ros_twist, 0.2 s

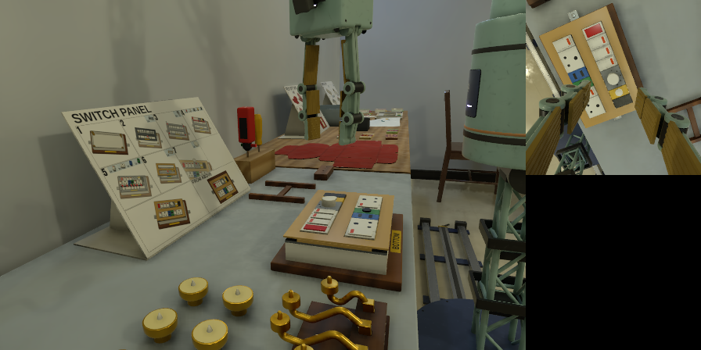R 420 447 212, 0 0 -100, 87 -49 0, 70. Base. Camera 287 1078 304, 38 -89 -26, -92 -38 -5

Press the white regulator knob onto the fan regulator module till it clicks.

finished: true
